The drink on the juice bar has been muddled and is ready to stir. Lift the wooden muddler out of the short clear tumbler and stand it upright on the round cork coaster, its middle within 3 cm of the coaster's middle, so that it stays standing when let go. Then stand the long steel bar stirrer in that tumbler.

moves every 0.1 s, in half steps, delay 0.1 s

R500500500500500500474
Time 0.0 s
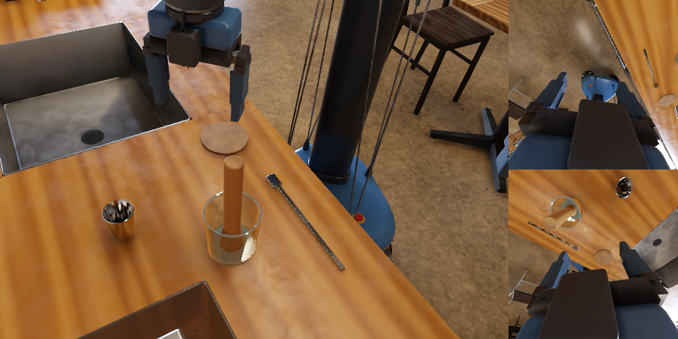C546 R489587360500600500404500526094e509552434 L593585331500600500404500526094e612552405

R501500498496500501500
R502500494489500503500
R505502489482498505500
R507502485475498507500
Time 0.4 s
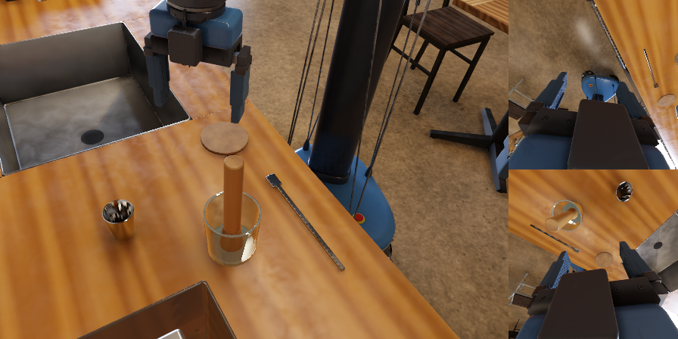C546 R489587359499600494404500526091e509554435 L592585331500600500404500526094e612551405

R507504483469498507500
R507504483467498507500
R509504484464498508500
R511502484464498508500 L499498502
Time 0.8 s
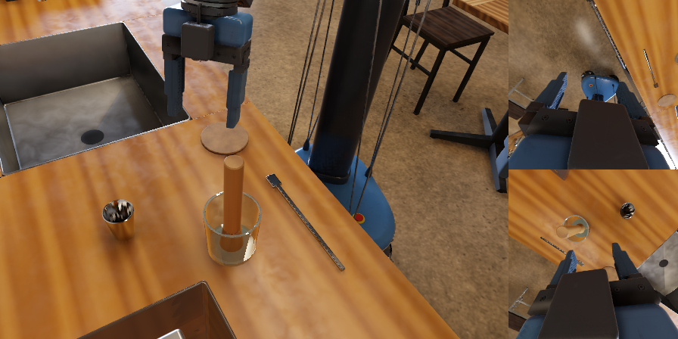C546 R490588355494596471403501525068e512563442 L593585331500600500404500526094e612551405

R515502486464496508500
R519504487466496509500
R522506490466496509500
R524506490469496507500
